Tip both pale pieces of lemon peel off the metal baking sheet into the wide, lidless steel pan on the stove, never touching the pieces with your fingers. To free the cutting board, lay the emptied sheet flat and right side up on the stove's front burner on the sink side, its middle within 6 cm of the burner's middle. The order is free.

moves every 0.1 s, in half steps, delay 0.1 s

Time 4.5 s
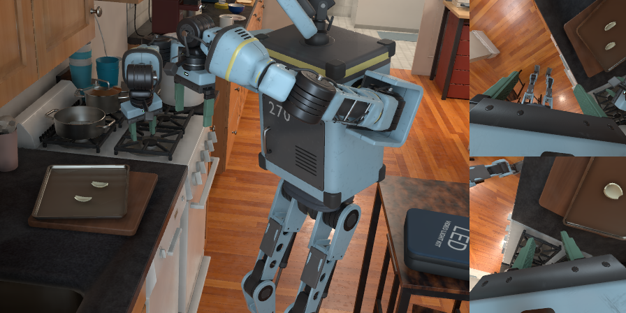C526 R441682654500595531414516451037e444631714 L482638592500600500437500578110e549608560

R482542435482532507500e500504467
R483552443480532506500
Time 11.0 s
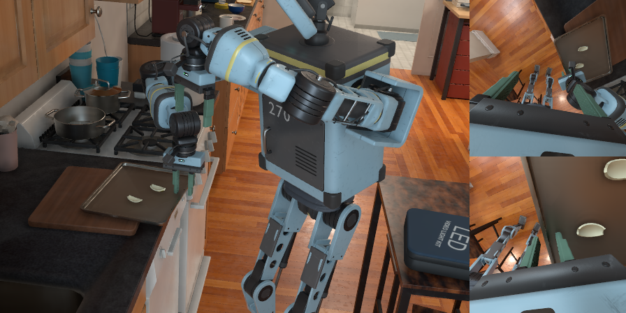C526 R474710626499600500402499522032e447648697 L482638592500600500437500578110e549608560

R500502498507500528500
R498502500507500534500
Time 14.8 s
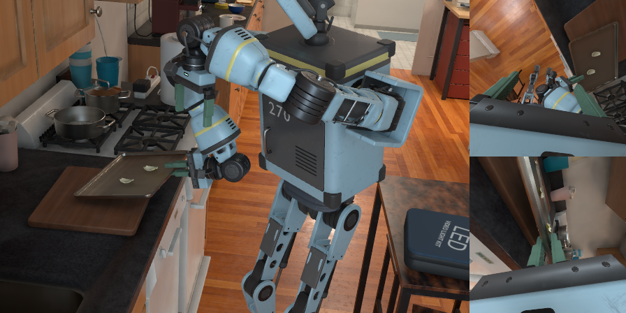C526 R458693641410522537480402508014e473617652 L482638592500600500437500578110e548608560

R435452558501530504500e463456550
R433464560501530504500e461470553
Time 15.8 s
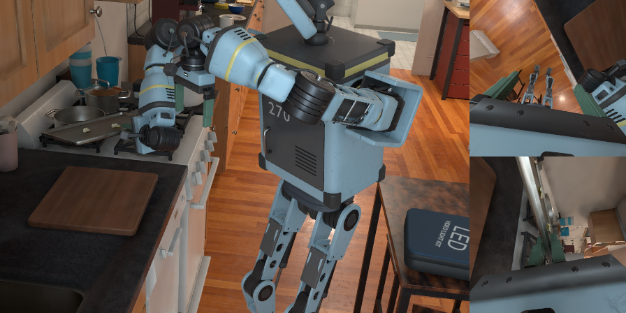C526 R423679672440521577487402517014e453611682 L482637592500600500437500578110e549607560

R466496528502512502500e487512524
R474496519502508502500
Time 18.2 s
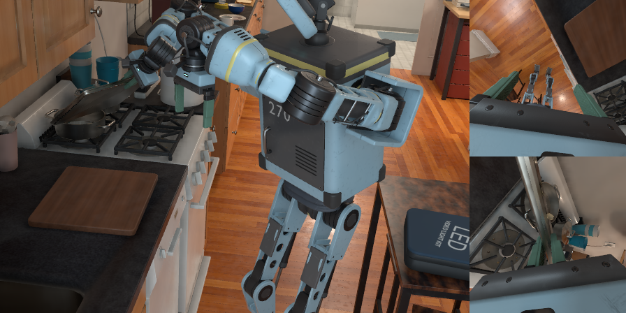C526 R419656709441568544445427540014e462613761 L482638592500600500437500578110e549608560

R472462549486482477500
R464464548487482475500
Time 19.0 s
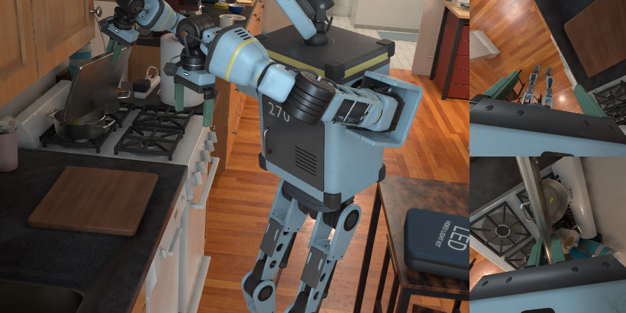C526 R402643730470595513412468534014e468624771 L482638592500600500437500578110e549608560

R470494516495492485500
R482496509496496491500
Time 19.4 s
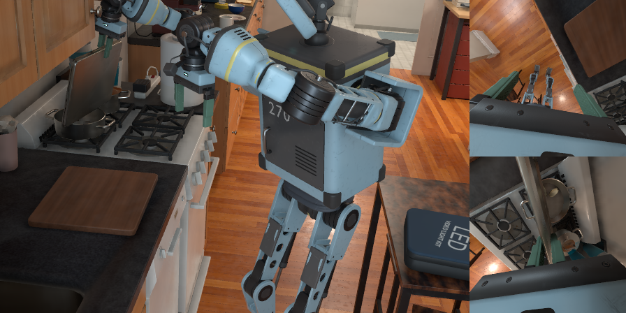C526 R397642733479598508407478531014e466622768 L482638592500600500437500578110e549608560

hold
hold
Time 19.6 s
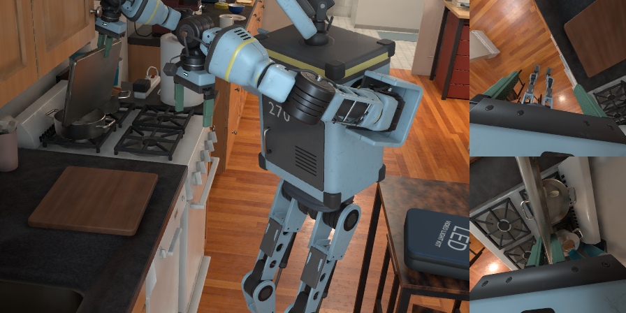C526 R397642733479597508408477531014e466622768 L482638592500600500437500578110e549608560

R518498489495502505500
R540496475492504511500
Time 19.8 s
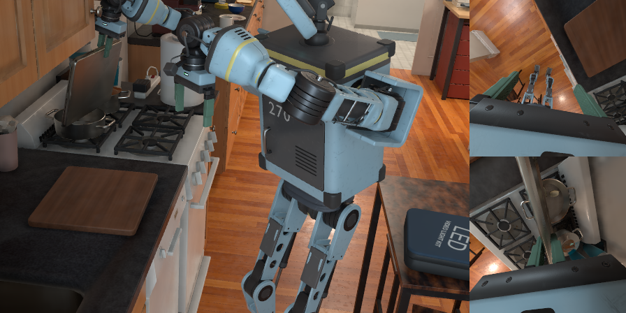C526 R397642733479597508408477531014e466622768 L482638592500600500437500578110e549608560

R559494459491506516500
R568496444492508519500
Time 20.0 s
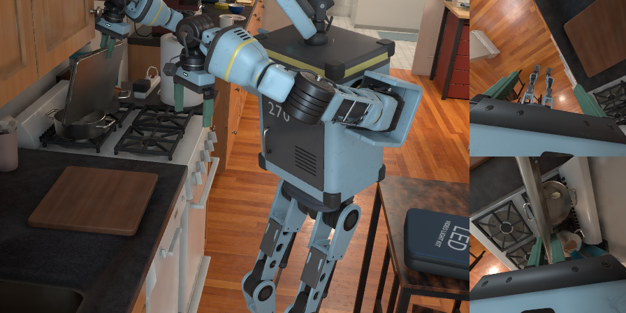C526 R403642729474596505410474534014e469626772 L482638592500600500437500578110e549608560

R572502435494512517500
R572508427497514514500
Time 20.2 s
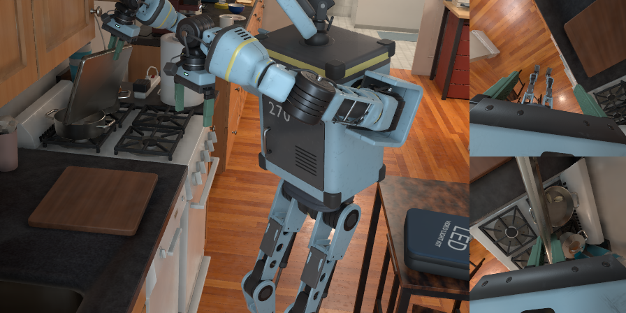C526 R410642723467594504413468537014e470628773 L482638592500600500437500578110e549608560

R568514424502514513500
R567520422506516511500
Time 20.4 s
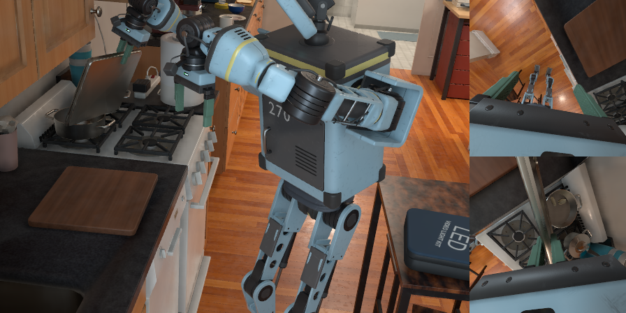C526 R418643715462592505417464542014e469627772 L482638592500600500437500578110e548608560

R564524423510518510500e467452461
R562528423514518511500e462440445
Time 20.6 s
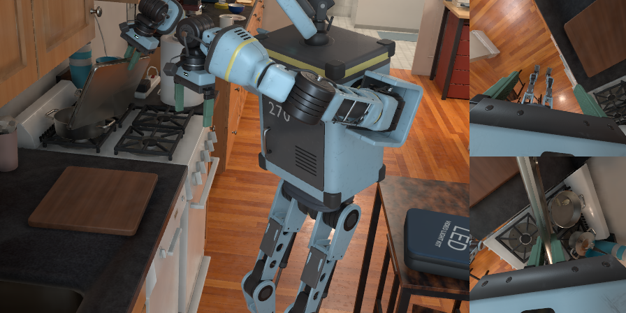C526 R425645707459591511422459546014e466622768 L482638592500600500437500578110e549608560

R560534426518520512500e456434426
R559542432520520512500e452438403
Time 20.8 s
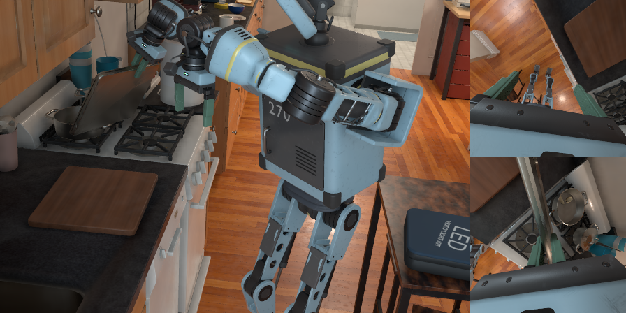C526 R431648698456588520427453549014e461615760 L482638592500600500437500578110e549608560

R557546442522520513500e459432388
R554548454526520513500e467430379
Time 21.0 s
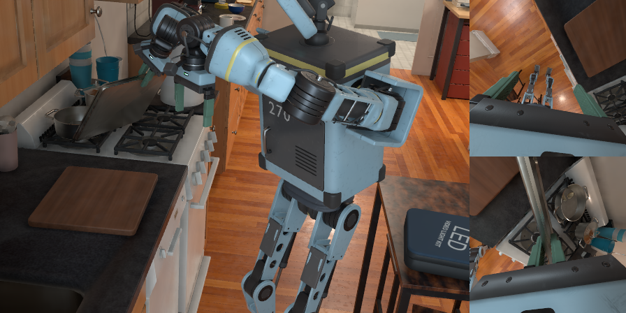C526 R437653691454584530433445550014e456608748 L482638592500600500437500578110e549608560

R551550468527520516500e477436373
R549550481527518518500e483460374
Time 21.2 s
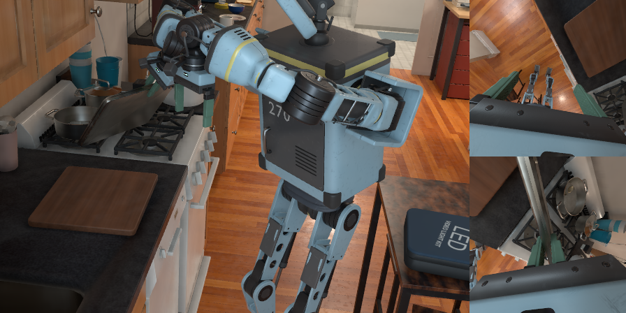C526 R442657688454579539438439550014e454604741 L482638592500600500437500578110e548608560

R547552499525516517500e488482385
R544554513525516519500e493490391
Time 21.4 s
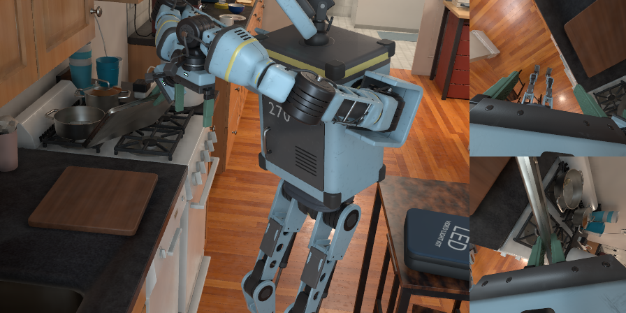C526 R448665685452570553447428546014e452599721 L482638592500600500437500578110e548608560

R543554529526516522500e497502393
R541554539526516524500
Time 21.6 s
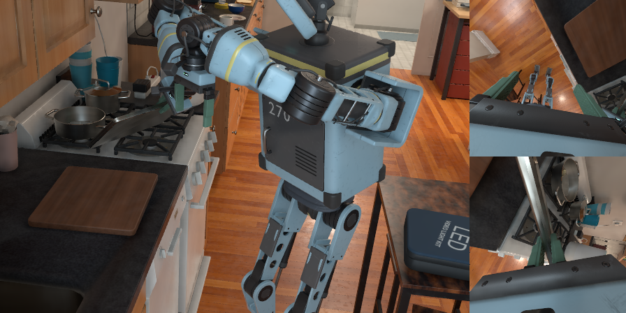C526 R453671687450561562456421542014e451599710 L482638592500600500437500578110e548608560

R538550546522514523500e493536421
R534546552520512522500e501530423
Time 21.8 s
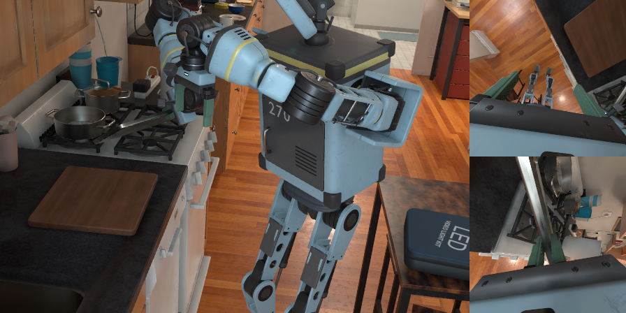C526 R457677692450550570465414536014e451603701 L482638592500600500437500578110e549608560

R530540553518512522500e504534429
R527536548516510522500e499548447
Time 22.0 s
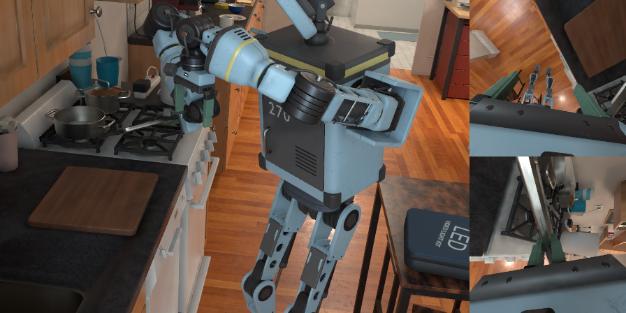C526 R461682697449541576474409531014e451606694 L482638592500600500437500578110e549608560

R518540540511506516500e487562475
R510542531e484564499
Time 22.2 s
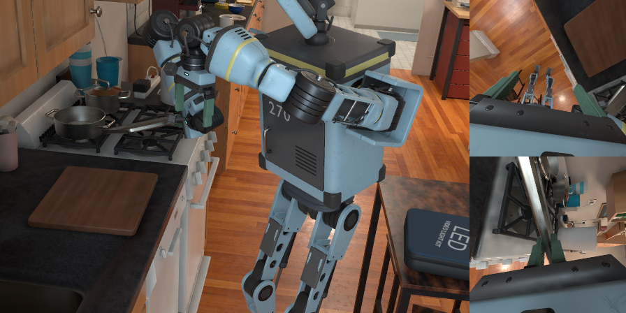C526 R463686702449533579481406527014e450613690 L482638592500600500437500578110e549608560

R507550516e488562498
R506552499e495556485
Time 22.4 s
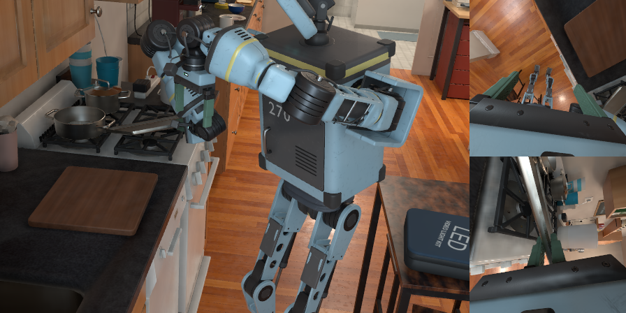C526 R464691705449532580483405527014e448619691 L482638592500600500437500578110e549608560

R508556491
R506558489
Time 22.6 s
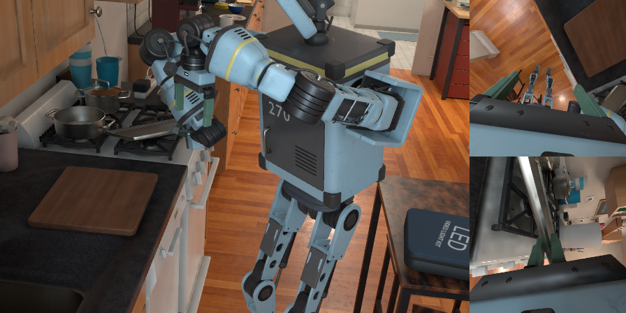C526 R465697705448530580484405526014e448626688 L482638592500600500437500578110e548608560

R504554493
R503548496e501542496
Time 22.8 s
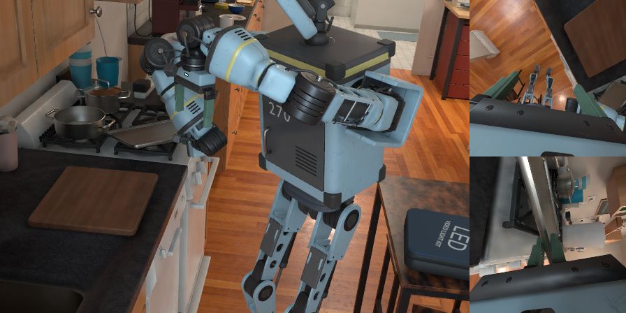C526 R465703704449530580484405525014e449631685 L482638592500600500437500578110e548608560

R502536498
R500526498498502498518
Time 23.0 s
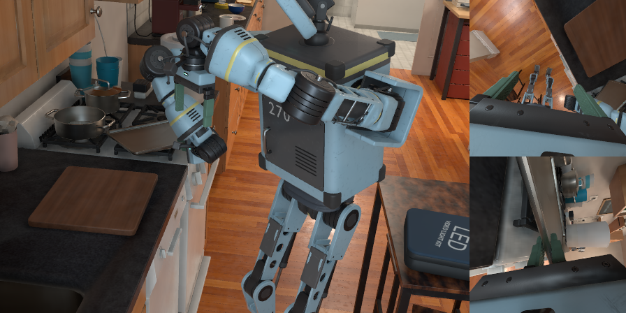C526 R466708704449531580484405526014e449635685 L482638592500600500437500578110e549608560

R500516498
R500506500498500500500
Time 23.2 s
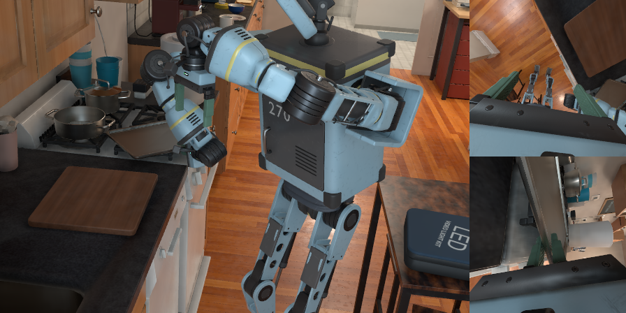C526 R466710703449531581483405526029e449636685 L482638592500600500437500578110e549608560

R500502500
hold
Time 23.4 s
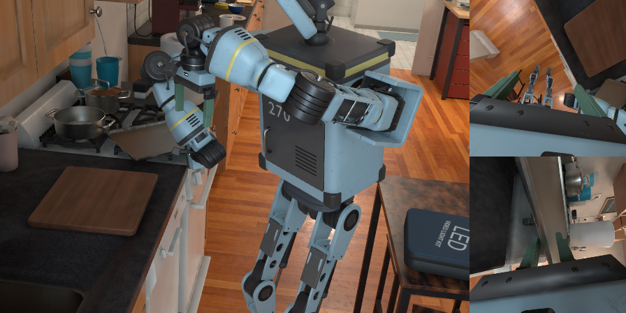C526 R466711703449532580483405527032e449636685 L482638592500600500437500578110e549608560

hold
R506498493495500497500
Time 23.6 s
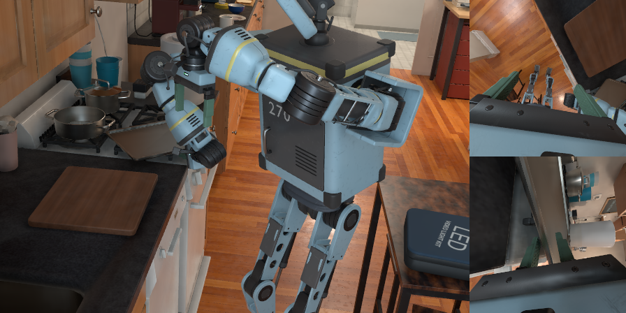C526 R466711703449532580483405527032e449636685 L482638592500600500437500578110e549608560

R511494484487500491500
R518490473480500488500
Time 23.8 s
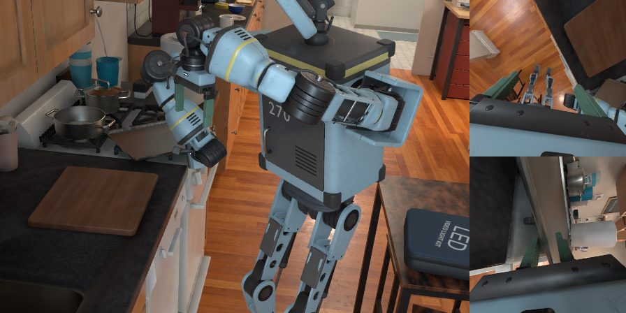C526 R467710702450536579480407531032e449635686 L482638592500600500437500578110e549608560

R521484467475500485500
R521470467473500482500
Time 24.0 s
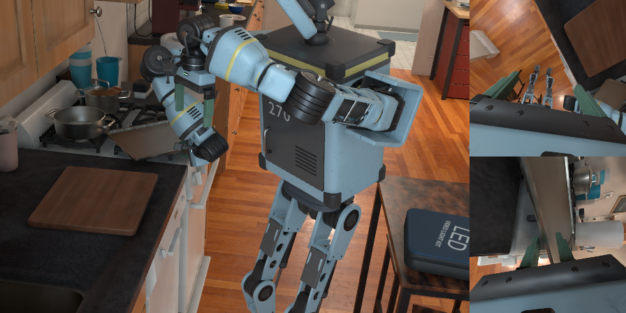C526 R469709698452546575475411539032e448631688 L482638592500600500437500578110e549608560

R518456471475500483500
R515444475475500483500
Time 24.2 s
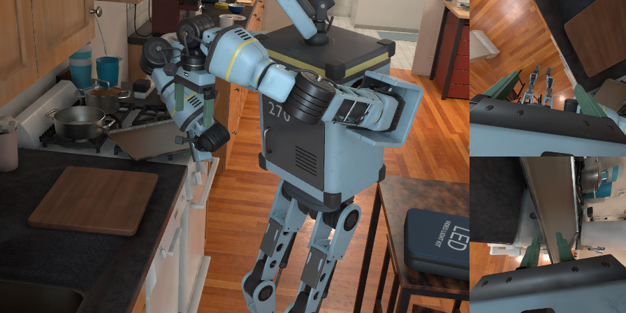C526 R471704695455557569469418548032e447625692 L482638592500600500437500578110e549608560

R515438478475502485540
R512442482478502487540
